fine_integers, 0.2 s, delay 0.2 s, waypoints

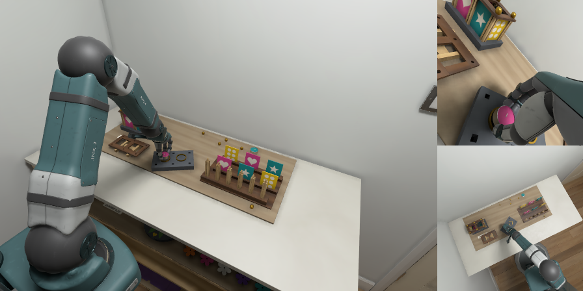R 552 212 59, -4 1 -100, 94 33 -3, 32, tips 16 22 124, 22 69 125, 4 69 125. Base. Camera -7 -368 724, 69 39 -62, 52 -85 4
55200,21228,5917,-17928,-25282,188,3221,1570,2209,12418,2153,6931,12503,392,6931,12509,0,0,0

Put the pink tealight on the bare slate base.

55206,21247,5812,-18334,-24248,407,1841,1616,2690,12337,2135,6630,12436,400,6740,12460,-1,0,3
